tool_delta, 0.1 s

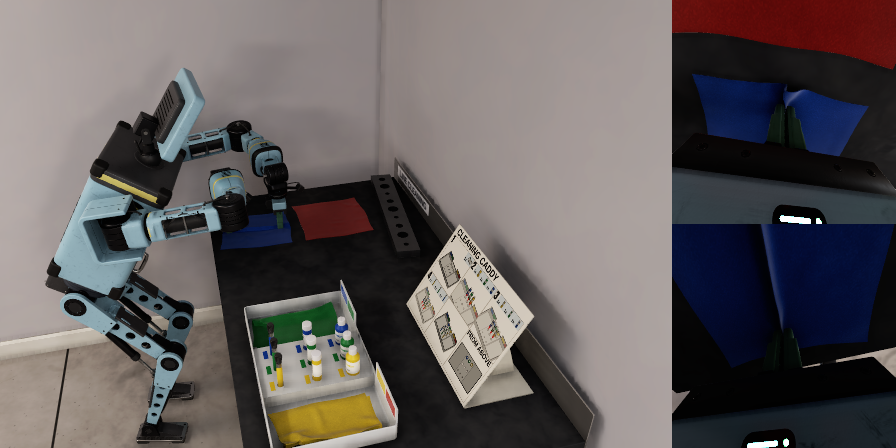R -409 1202 1919, 1 100 2, 17 2 -98, 2. L -226 1203 1948, 0 100 0, 17 -1 -99, 2. Base. Camera 1216, -1 53 85, 100 2 0

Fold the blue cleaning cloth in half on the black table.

R498502503499499500499 L500498503500500500501 B500500500
